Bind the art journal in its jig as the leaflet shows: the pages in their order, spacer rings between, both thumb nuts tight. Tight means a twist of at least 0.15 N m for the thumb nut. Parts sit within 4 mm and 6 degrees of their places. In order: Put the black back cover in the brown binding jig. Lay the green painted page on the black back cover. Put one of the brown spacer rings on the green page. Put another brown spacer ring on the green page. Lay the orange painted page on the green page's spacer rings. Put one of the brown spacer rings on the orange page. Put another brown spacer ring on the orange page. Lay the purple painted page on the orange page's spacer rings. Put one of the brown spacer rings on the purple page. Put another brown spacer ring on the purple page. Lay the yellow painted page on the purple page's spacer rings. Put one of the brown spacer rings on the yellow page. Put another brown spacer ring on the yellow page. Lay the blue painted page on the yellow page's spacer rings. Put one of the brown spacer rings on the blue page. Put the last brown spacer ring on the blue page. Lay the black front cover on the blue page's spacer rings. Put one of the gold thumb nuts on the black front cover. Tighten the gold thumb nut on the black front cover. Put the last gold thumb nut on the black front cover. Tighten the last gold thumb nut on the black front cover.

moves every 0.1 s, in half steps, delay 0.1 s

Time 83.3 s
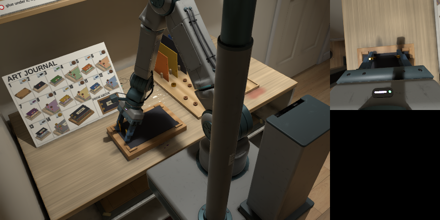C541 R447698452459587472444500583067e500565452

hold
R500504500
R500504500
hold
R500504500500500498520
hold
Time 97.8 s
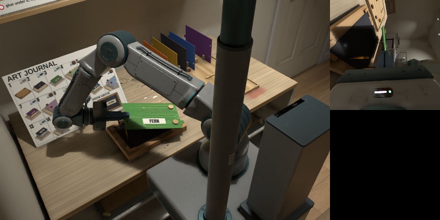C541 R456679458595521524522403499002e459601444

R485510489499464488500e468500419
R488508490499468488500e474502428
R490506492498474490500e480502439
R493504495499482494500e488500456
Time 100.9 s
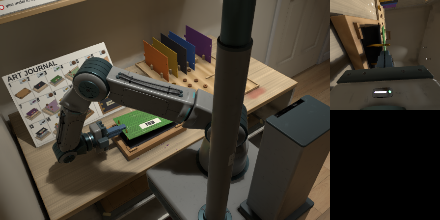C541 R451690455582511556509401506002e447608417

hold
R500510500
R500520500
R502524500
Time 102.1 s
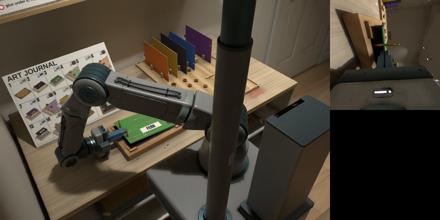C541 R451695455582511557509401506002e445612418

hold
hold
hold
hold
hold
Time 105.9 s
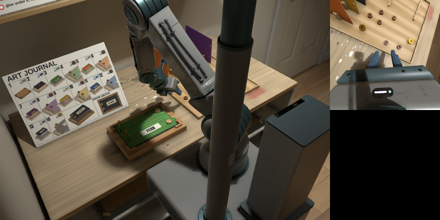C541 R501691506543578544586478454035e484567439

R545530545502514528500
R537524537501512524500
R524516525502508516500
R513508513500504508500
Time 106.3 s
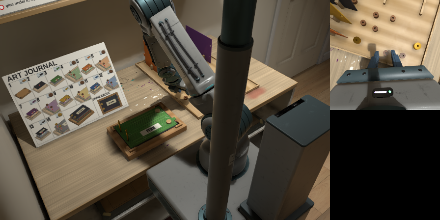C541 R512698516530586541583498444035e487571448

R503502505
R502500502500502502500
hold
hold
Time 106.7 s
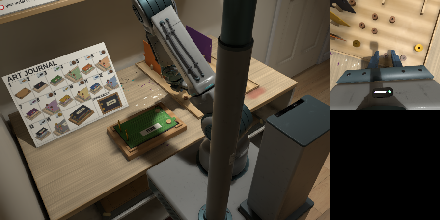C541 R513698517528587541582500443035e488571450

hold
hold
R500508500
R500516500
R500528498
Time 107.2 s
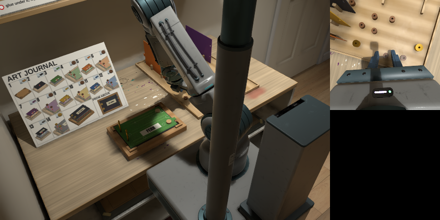C541 R513698517528587541582500443035e487572450

R500532498
R500526498
R500514500
R502506500
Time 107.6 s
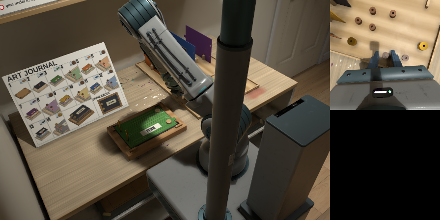C541 R512705517528587541582500443035e477580450

hold
hold
hold
R500500500500500500466
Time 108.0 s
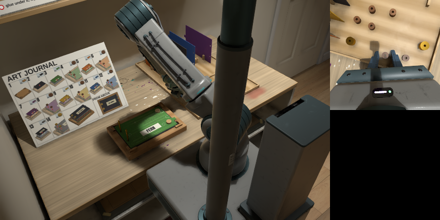C541 R513706517528587541582500443035e475581449

hold
hold
hold
hold
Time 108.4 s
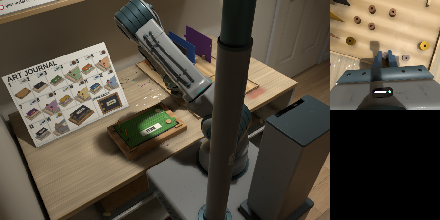C541 R513706517528587541582500443018e475581449

hold
R500494498
R495488497500498500500
R487478487500496500500
R474470475502494498500
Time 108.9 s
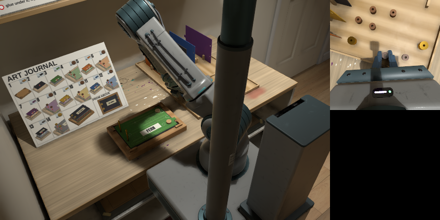C541 R512704517528587541582500443018e477580449

R454458461502490498500
R441454448502488500500
R433454439504486499500
R428458436504484499500
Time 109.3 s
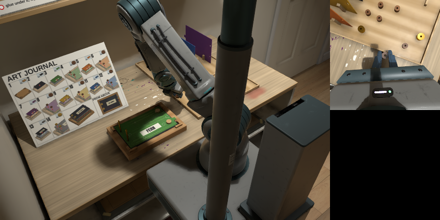C541 R502695507525586545586501450018e480570439

R424464433503482497500
R426470433502482498500
R423476431504482499500
R421480430504484499500
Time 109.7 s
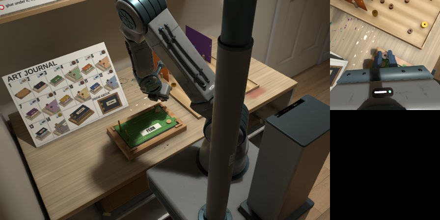C541 R486688493520584550592501461018e483562424

R420484428504484499500e504486446
R421486430502482500500e504490452
R419486430504482499500
R419484430504482499500
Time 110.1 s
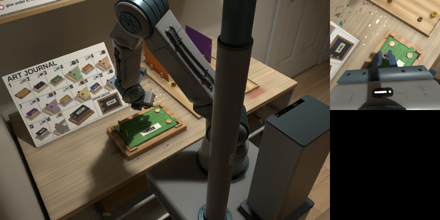C541 R468684477514583554596501474018e484559412

R421486430503482497500
R423488431502482500500
R431494438502484500500
R444496449502488500500
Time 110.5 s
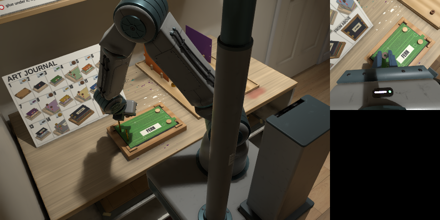C541 R452681463508581558599501486018e485558405

R464500467502492500500
R480502482
R492502493500498500500
hold
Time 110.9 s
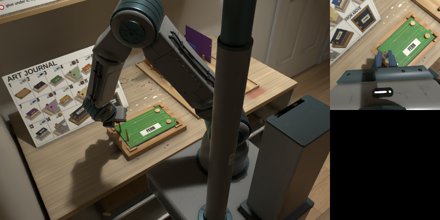C541 R445681456505580559600500491018e483559401

hold
hold
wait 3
R499500506
R499502513
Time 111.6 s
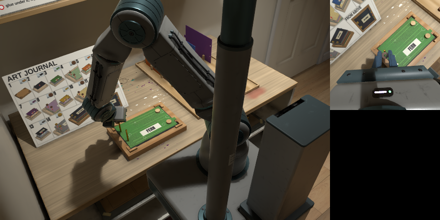C541 R445681456505580559600500491018e483559401

R500506520
R501510522
R499512515
R499512506
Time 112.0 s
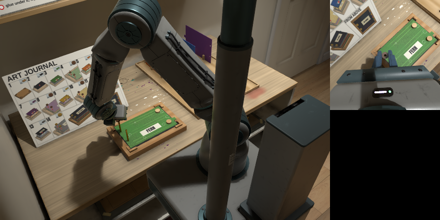C541 R445682460505580559600500491018e481560403

R500514502
R502514500
R500518500
R500518500
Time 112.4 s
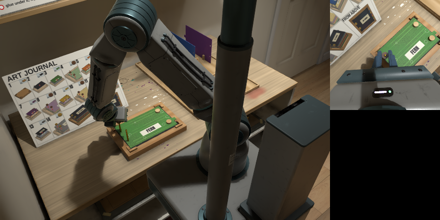C541 R445686461505580559600500491018e479562403

R500512500
R502508500
R502506500
R500504500
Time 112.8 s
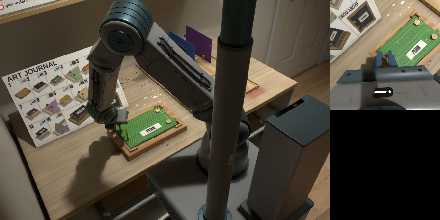C541 R445688461505580559600500491018e476564402

hold
R500500502
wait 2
R500510500
R500520500
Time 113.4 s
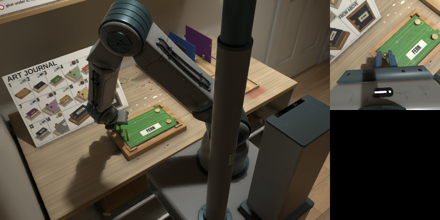C541 R445689461505580559600500491018e476564402

R500536500
R500546500e461536480
R500540500
R500524500500500500515
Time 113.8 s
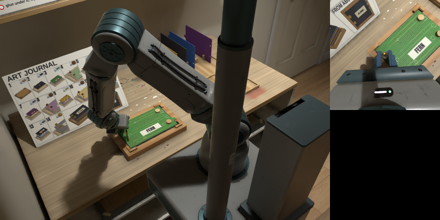C541 R445696461505580559600500491018e470569400

R500510500500500500512
hold
R500500500
hold
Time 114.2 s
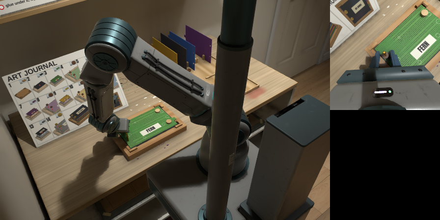C541 R445699461505580559600500491030e467572398

hold
hold
R500482500
R500462500
R502432500
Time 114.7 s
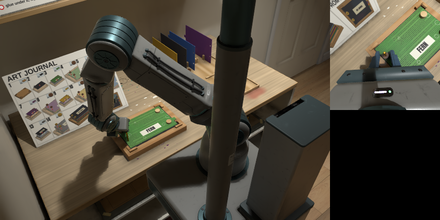C541 R444698461505580559600500492030e468571399

R505412503
R521422514498506500500
R543450525498512500500
R566484541498520500500
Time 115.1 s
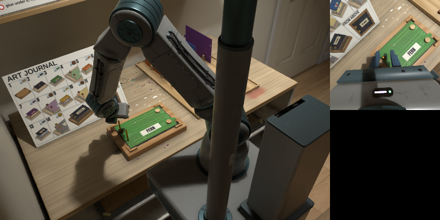C541 R448681462506581558599500489030e482560404

R585508551498526502504
R594520555497528503500
R596522554496526501500
R596520554496526501500e492506530
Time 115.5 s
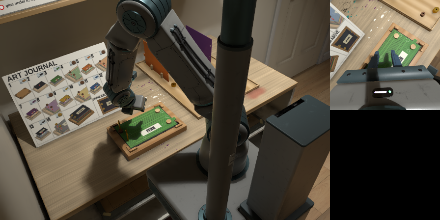C541 R466682473516582555596501471034e486557409

R596520552496528501500e491510533
R594520553497528503500
R594522555496528501500
R594522555496526501500
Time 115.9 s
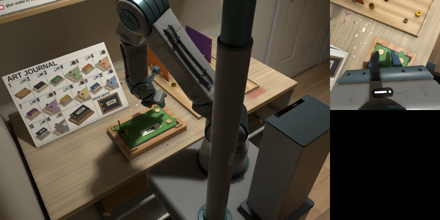C541 R483686483524584549589501455034e485559417

R594524553496526501500
R593528551498526502500
R591530551498528502500
R589530550496526501500
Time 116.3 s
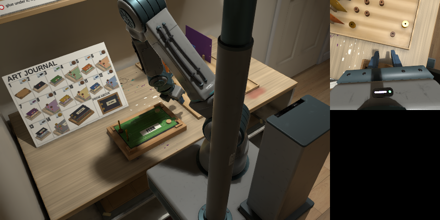C541 R503692495532585542579501438034e483564429

R585528549496524501500
R566522539498520500500
R542514523498512502500
R521506510500506500500
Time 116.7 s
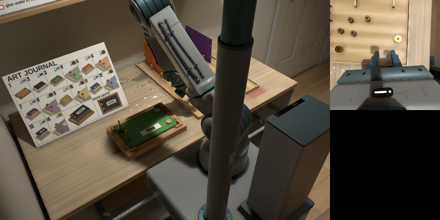C541 R521698504538586533566500425034e486569446

R507502505500502500500
R498500500
hold
hold
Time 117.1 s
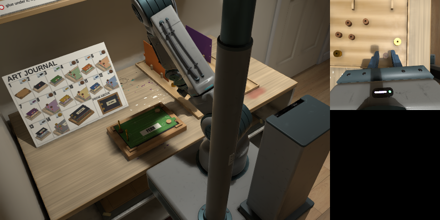C541 R523699506538587532564500424034e488570449

hold
R500506500
R500514500
R500526500
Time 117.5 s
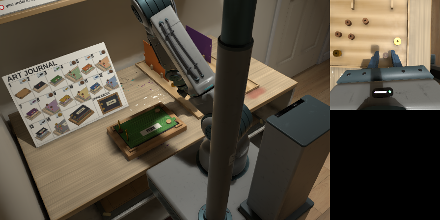C541 R523699506538587532564500424034e487570449

R500532500
R500526498
R500516498
hold
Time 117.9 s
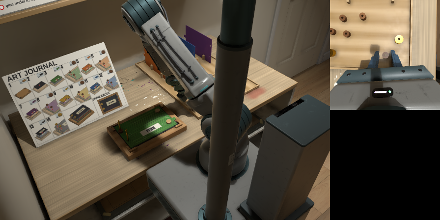C541 R523705506538587532565500424034e481577450

hold
hold
R502500500500500500466
hold
R500500500
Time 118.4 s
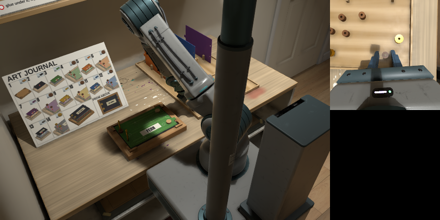C541 R523706506538587532565500424023e479578450

hold
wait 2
R498494498
R495488497
R484478485500502500500
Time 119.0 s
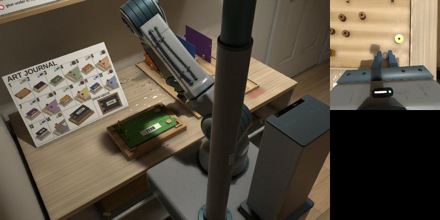C541 R523705505538587532565500424019e480577450

R470470474502504498500
R450462458502506498500
R433458447502506498500
R425456439502508498500
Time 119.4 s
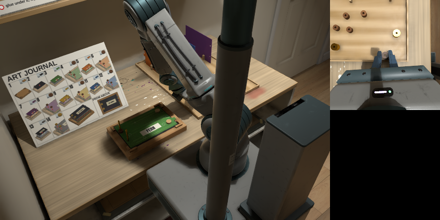C541 R516699500540586532563500422019e484570444

R422460435501508496500
R420464434501508496500
R420468434502508498500
R419474432502510498500
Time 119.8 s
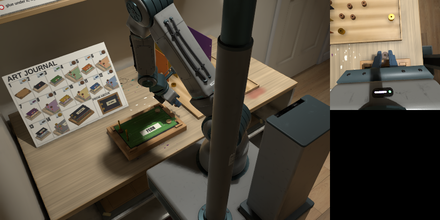C541 R500690487543585531558500419019e487562432

R417480430502510498500
R415484431501508496500
R415484431501508496500
R415484431501510496500e471510463
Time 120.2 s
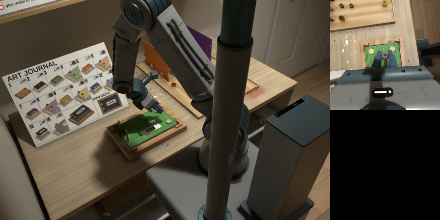C541 R482685472547583529553500415019e485560423

R415484431502510498500
R415486431502508498500
R420488434502508498500
R427492440502508498500
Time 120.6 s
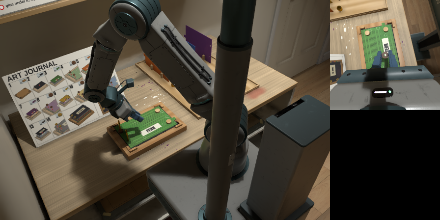C541 R464682457551582527547500412019e479563416

R440496450502506498500
R460500466502504498500
R478502482
R490500494
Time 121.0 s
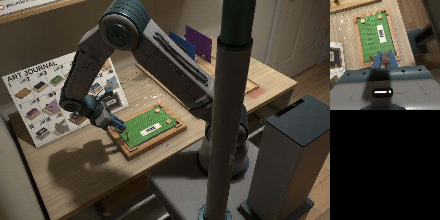C541 R451681446554580526543500410019e473567412

R498500498
hold
hold
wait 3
R507500503
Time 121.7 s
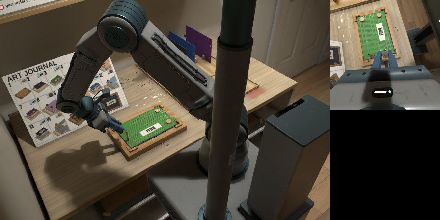C541 R450681445554580526543500410019e473567412

R513502505
R521504510
R521508512
R514510507
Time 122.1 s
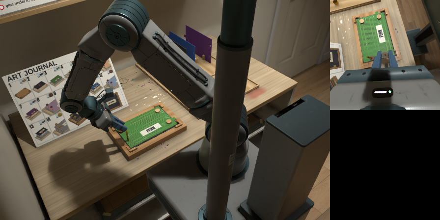C541 R453682447554580526543500410019e474567412

R507514503
R502514502
R500514502
R500516500
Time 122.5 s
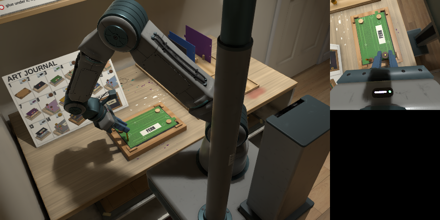C541 R454684447554580526543500410019e473568413

R500518500
R500514500
R500508498
R502504500
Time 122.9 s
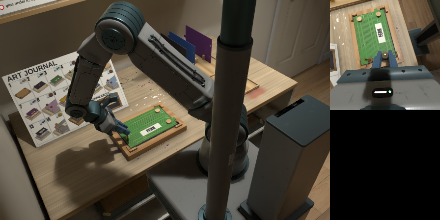C541 R454688447554580526543500410019e471569413

R502504500
hold
hold
R500500502
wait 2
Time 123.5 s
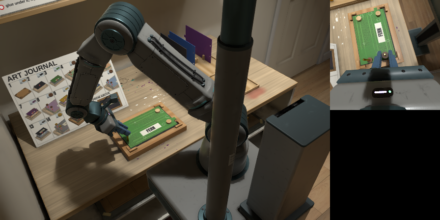C541 R454688447554580526543500410019e470570414

R500500500
R500504500
R500514500
R500528500
R500542500
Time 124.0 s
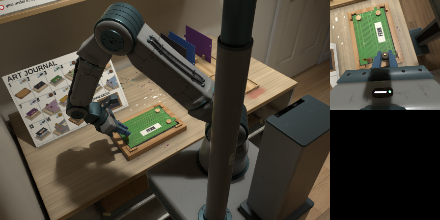C541 R454689447554580526543500410019e470571414

R500542500
R500532500
R502518500500502500515
R502506500500500500511
